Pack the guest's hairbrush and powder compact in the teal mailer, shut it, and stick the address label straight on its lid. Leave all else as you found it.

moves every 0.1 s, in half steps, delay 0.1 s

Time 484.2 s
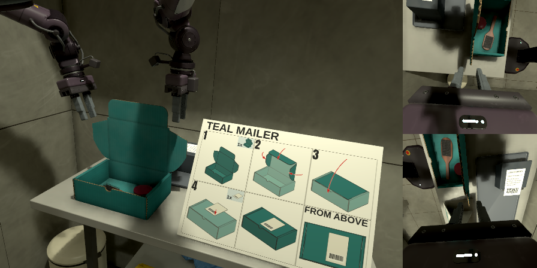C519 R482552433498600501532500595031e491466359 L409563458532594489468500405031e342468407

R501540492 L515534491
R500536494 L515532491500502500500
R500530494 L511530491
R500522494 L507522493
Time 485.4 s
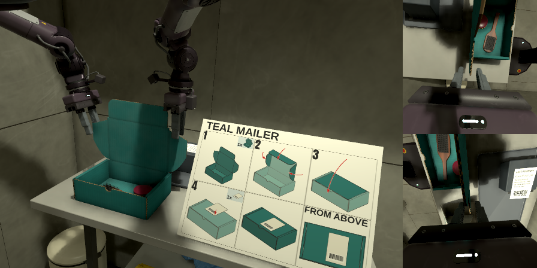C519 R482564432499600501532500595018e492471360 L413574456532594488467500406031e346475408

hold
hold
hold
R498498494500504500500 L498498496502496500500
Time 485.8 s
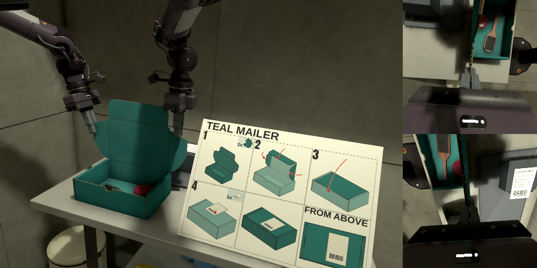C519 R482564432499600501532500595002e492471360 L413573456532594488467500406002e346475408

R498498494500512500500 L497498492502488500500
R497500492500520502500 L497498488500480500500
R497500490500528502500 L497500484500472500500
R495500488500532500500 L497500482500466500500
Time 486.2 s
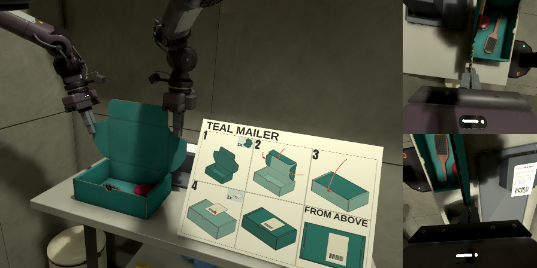C519 R482564431499600500543500590002e493472359 L413573455533594493478500402002e341475407

R495500488500536500500 L498500480500464500500
R495500490500538500500 L500500478500464500500
R493500489502538500500 L500500478500464500500
R493500487502536500500 L502500478500464498500
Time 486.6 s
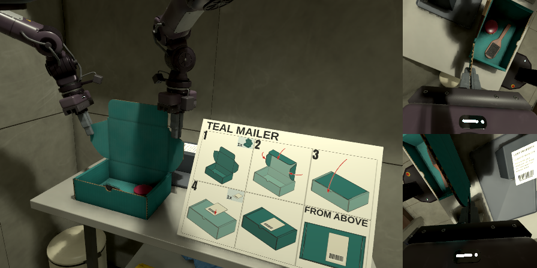C519 R481564430499600501566499575002e496473358 L413573451534594503506501400002e333476406

R493500487502536500500e500500500 L504500478500464498500
R491500489502538500500e500498500 L504500478500464498500
R491500489502538500500e500500500 L506500478502464498500
R491502489502536500500 L508502479502464498500
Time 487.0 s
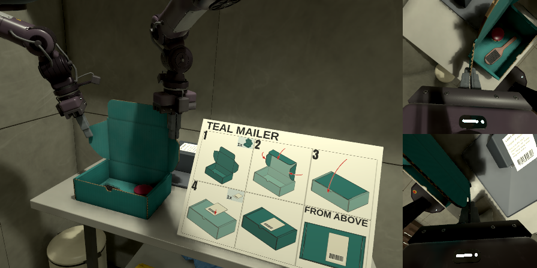C519 R479564428500600503585498553002e498473356 L413574447533593514534502406002e329478406

R491502489502536500500 L510502481502464498500
R491502489502536502500 L510502481500464498500
R491502491502536502500e498500502 L512502481500464498500
R491502491502538500500e496494502 L511502483500466498500
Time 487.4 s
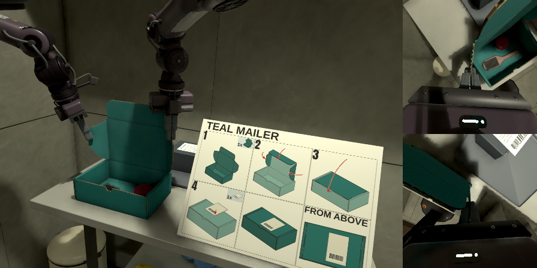C519 R477564426501600506596497528002e500473355 L415574443529593524559503420002e329480406

R491502493502538500500 L513502483500466498500
R491502493502536502500 L513502483500464498500
R491502493504536502500 L513504483502464498500
R489504491506536500500 L513504483504466496500
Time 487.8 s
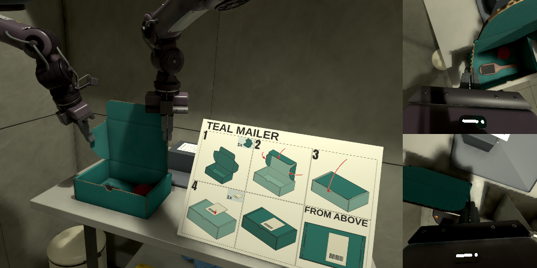C519 R475564426502600508600498499002e501474354 L417574440523592533579502439002e334482407

R489504489510534501500 L513506483506466495500
R487506485512534501500 L514508481509468493500e532512507
R487508483514534501500 L512510481511468491500
R488510479518528499500 L510514481515474489500
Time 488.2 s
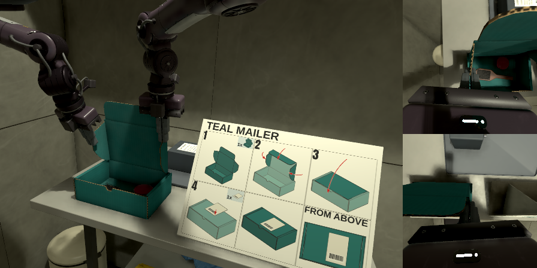C519 R473565424505599514597499476002e504476352 L420575437518588543591501459002e338484407

R488516473525514494500 L504520480523486490500
R487520467531506490500 L498524478529494488500
R487524465533502491500e529526468 L494526477531498488500
R489526465533498489500e524532472 L494528479533502491500
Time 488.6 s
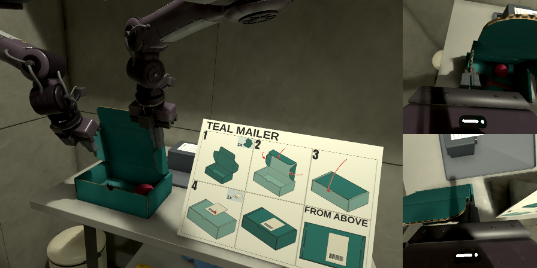C519 R470569418513592536593501462002e512480344 L420580432520575563596498472002e341491407

R489528467531496488500 L493530481533504491500
R490526473529496488500 L493528485531504492500
R492524477523496490500 L493524489527504494500
R495516484517496493500 L495516494518504497500
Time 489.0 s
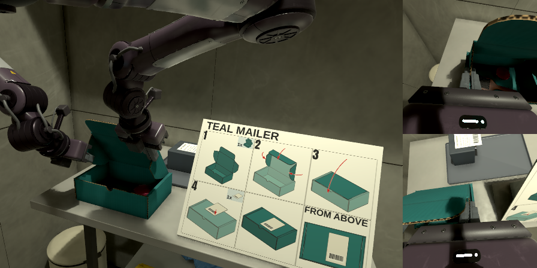C519 R468574412521579558594501465002e515486340 L419586429526555579595498470002e351490408

R497508492506498496500 L496508496508502499500
L498502498
hold
hold
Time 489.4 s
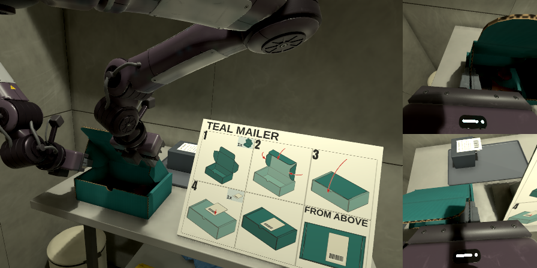C519 R467576410522575563594501466002e515487339 L419587428528549582595499469002e354490407

R498500498498500500516
hold
hold
hold
hold
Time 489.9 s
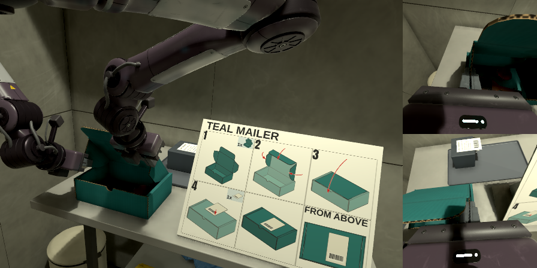C519 R467576410522575562594500466011e515487339 L419588428528549582595499469002e354490407

hold
R496490494500500502512
R490468475
R485452463500506506500
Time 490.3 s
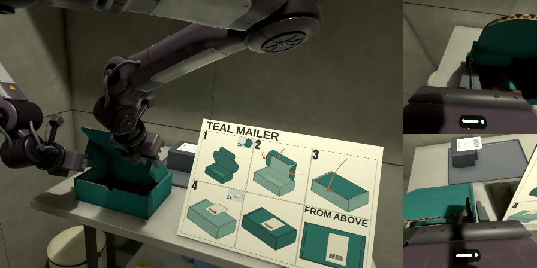C519 R466573408521576562594502466030e516486338 L419588428528549582595499469002e354490407

R487450463497518514500
R491452467496526520500e498488502
R490454471496530524500e500478506
R488456473494530524500e493466509
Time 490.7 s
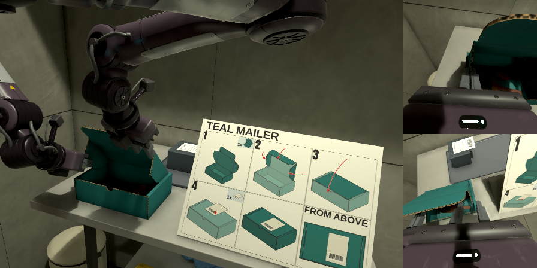C519 R464564401520579558588512453030e517484337 L419588428528549582595499469002e354490407

R488458475494530524500e491448509
R487460483496530524520e489438507
R486466497496528524500e485440507
R485472515494528524500e483448509
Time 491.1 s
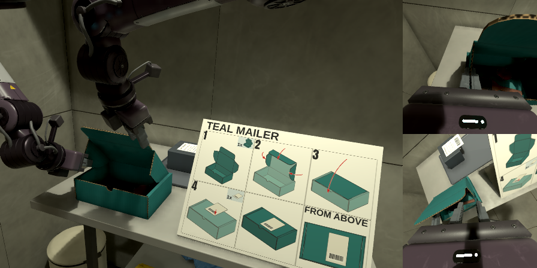C519 R461554397516585550569527433030e515470339 L419588428528549582595499469002e354490407

R483478533494528524500e483466513
R481484543496528524500e485486515
R480484545496528524500
R480484545496528524500
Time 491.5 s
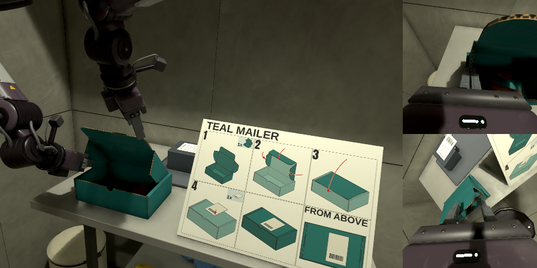C519 R458551405511589545550534420050e512466341 L419588428528549582595499469002e354490407

R482484547496528524500
R482484547496528524500
R480482545496526524500
R481484543496526524500
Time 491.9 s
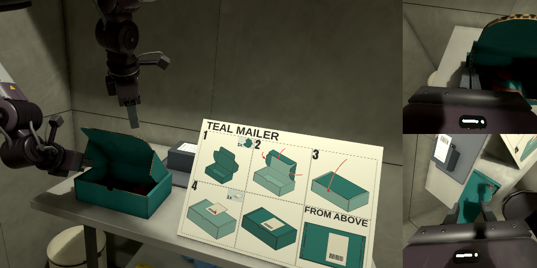C519 R455547416504592540524538411050e509467345 L419588428528549582595499469002e354490407

R483486541496528524500
R485492535496528524500
R486506519498528524500
R492518503498528522500
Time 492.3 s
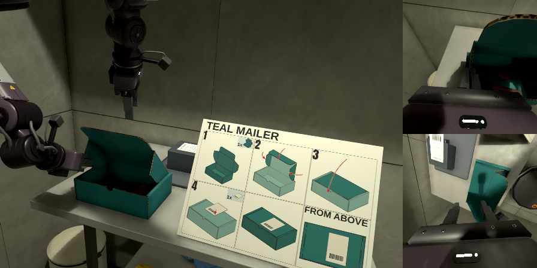C519 R451546425494593537494537407050e507470348 L419588428528549582595499468002e354490407

R494524496496528522500
R495526492496524522500
R493528483499518516500
R490528475499512510500
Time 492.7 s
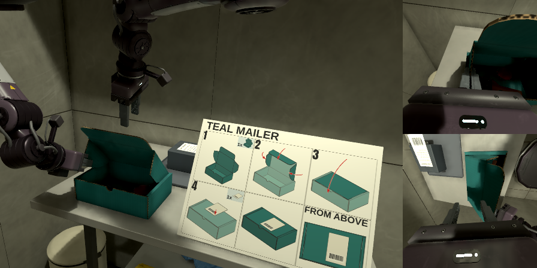C519 R450552423486592537472532410050e510477346 L419588428528549582595499469002e354490407

R488528471
R488528471502500500500
R490530471506498498500
R492536475508500497500
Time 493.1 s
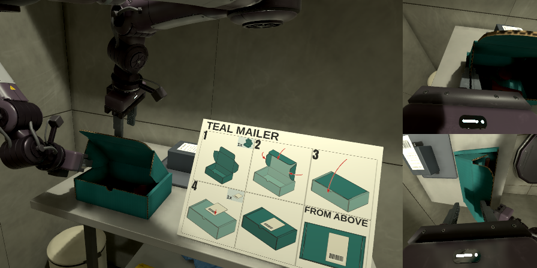C519 R447558417486591539469533411049e513481343 L418588428528549583595499468002e355490407

R495544482508500495500
R499548492510500495500
R502546502514500495500
R505544510517500493500
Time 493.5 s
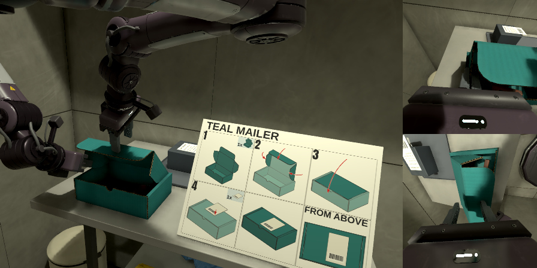C519 R447567416489588547470542414049e514486342 L418588428528549583595499468002e355490407

R509538519515500493500
R507524515
R498496494496498500500
R494474477488498503500
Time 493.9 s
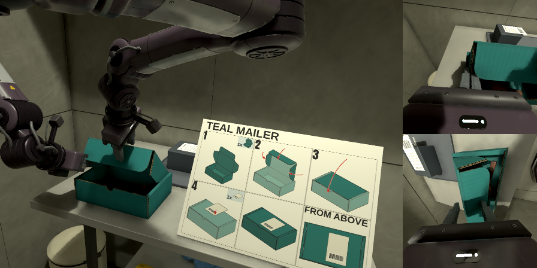C519 R447571418490586550471546416050e513488342 L419588429528550582595499469002e354490407

R493468481486500505500
R495474490486500505500
R496486494
hold
